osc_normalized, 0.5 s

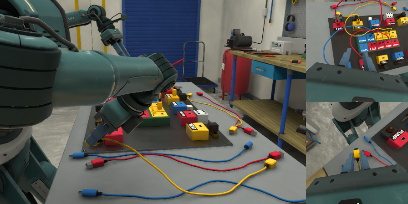R 231 -202 93, -60 34 -73, 49 87 0, 18. L 325 399 201, 53 -21 -82, -36 -93 0, 36. Base. Camera 275 -780 336, 14 95 -27, 99 -14 0

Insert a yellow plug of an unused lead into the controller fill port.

[0.293, 0.472, 0.460, -0.206, -0.438, 0.186, 1.00, 0.000, 0.000, 0.000, 0.000, 0.000, 0.000, 0.35, 0.000, 0.000, 0.000]
